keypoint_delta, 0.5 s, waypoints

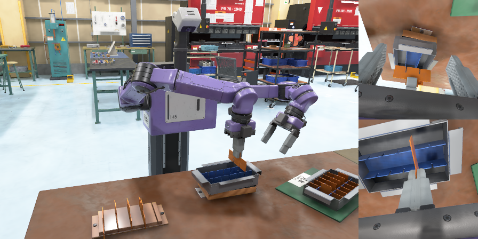R 213 422 883, -1 100 0, 93 1 36, 1. L 362 414 947, -50 84 -21, 37 -1 -93, 94. Base. Camera 560, 1 32 95, 100 -2 0

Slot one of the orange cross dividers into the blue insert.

R523513515507499501498499498 L500500500
